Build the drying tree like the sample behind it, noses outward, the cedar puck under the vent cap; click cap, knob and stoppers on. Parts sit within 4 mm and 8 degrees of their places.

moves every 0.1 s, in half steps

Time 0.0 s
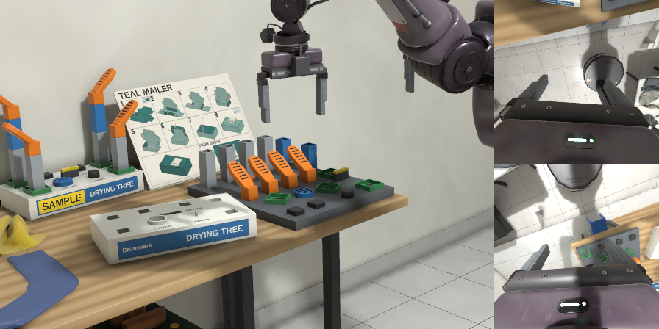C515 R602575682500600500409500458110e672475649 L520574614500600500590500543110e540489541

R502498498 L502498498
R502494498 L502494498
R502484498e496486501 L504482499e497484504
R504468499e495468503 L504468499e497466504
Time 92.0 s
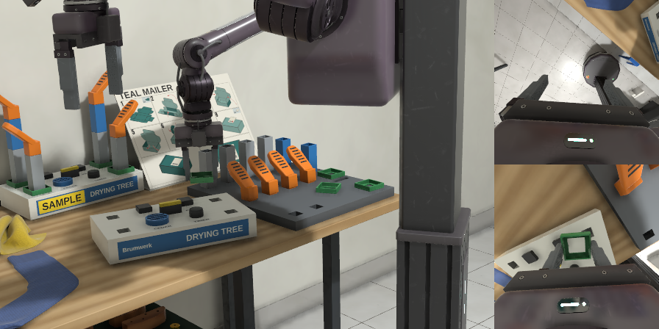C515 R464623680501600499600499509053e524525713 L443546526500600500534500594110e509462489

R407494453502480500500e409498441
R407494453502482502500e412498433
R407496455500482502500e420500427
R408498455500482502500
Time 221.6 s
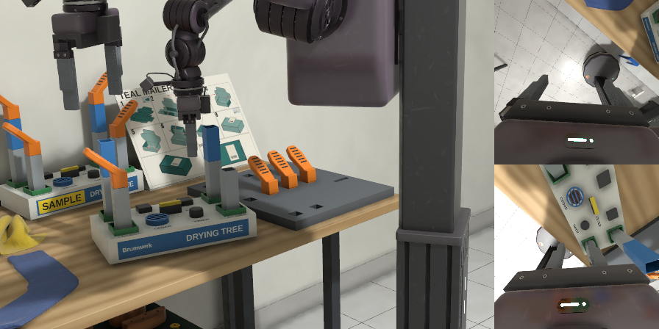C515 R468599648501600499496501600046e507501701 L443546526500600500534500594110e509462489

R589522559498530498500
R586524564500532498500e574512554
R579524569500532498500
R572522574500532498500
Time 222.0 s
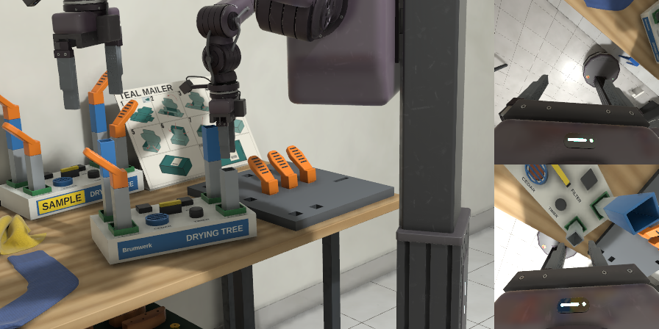C515 R486604663502600498521501598046e525504714 L443546526500600500534500594110e509462489

R567524579500532498500
R560522586500532498500
R555522591500530498500
R547522592500530498500
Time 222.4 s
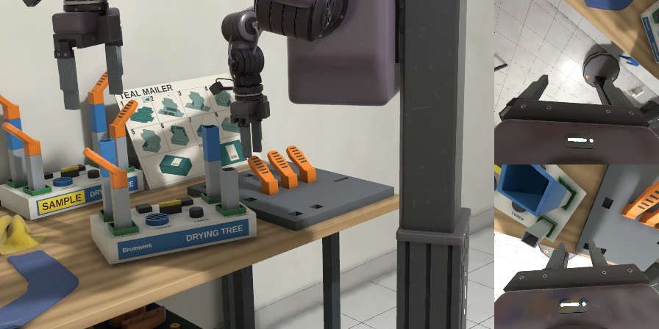C515 R499610682503600498544501590046e550510722 L443546526500600500534500594110e509462489

R540524595500528498500
R534524595500526498500
R529526597500526498500
R523534598500524498500
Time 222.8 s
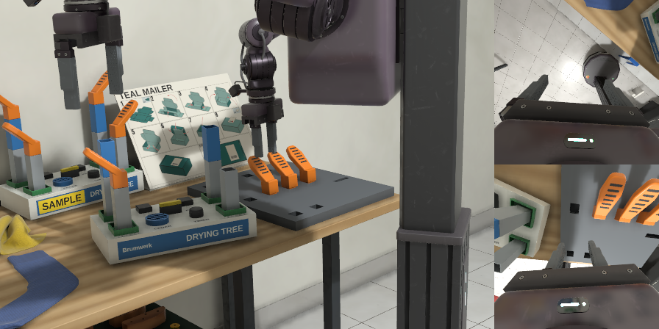C515 R506616704503600496561501579046e567514722 L443546526500600500534500594110e508462489

R518542595502522498500
R513546577502520498500
R507548552500516500500
R503540529502512500500
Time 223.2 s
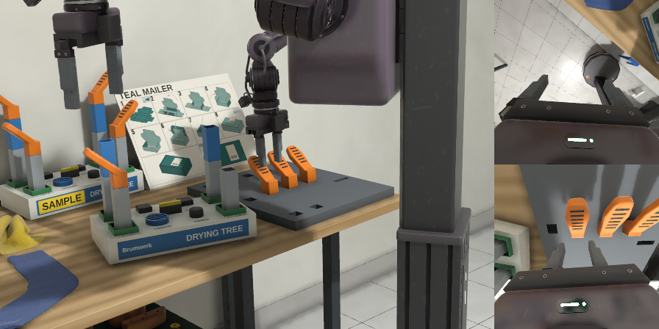C515 R508626719504600496572500570046e568516722 L443546527500600500534500594110e508462489

R502528511502508500500
R502516500
hold
hold
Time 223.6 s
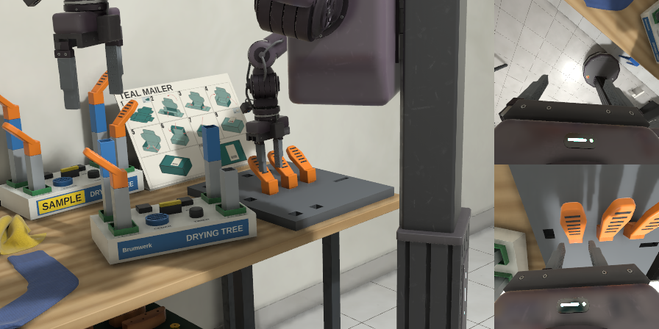C515 R509630720504600497574499568046e566517722 L443546527500600500534500594110e508462489

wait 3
R500498498
R499498496
hold
hold
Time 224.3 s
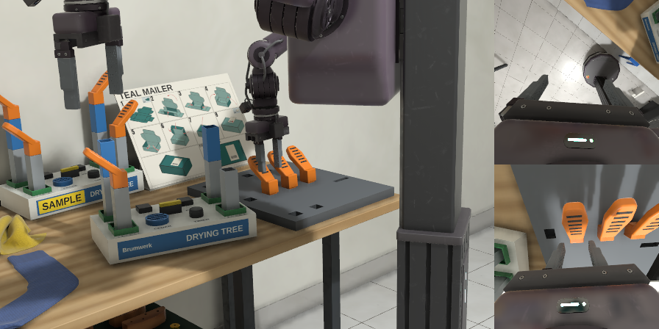C515 R508629719504600497573499568046e566517722 L443546527500600500534500594110e508462489

hold
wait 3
R502514498498502500500e492512499
R502530500e488518500
R502544500
